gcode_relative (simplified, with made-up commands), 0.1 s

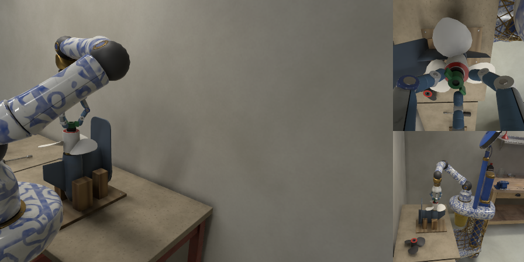R 338 295 332, -1 0 -100, -97 24 0, 43, tips 0 -31 147, 24 14 147, -25 14 147. Base. Camera 35 -729 635, 63 72 -29, 77 -63 9

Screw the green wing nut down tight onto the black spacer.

G91 G1 X1.3 Y0.6 Z-0.4 A0.1 B0.0 C-3.9 S33.2
M100 (thumb) 0.0 1.4 0.0
M100 (index) -1.0 -0.5 0.0
M100 (middle) 1.1 -0.6 0.0
